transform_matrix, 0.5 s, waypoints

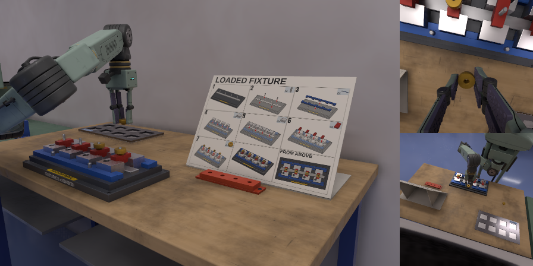R 522 -177 1001, 0 0 -100, -27 96 0, 28. Base. Camera -38 -1004 1164, 72 66 -22, 67 -74 -2
matrix: -0.963 -0.268 -0.001 0.522 -0.268 0.963 -0.005 -0.177 0.002 -0.004 -1.000 1.001; gripper: 0.028
base: 0.000 0.000 0.000

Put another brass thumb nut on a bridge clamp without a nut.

matrix: -0.963 -0.269 -0.003 0.522 -0.269 0.963 0.001 -0.177 0.002 0.001 -1.000 1.001; gripper: 0.000
base: -0.024 0.005 0.000
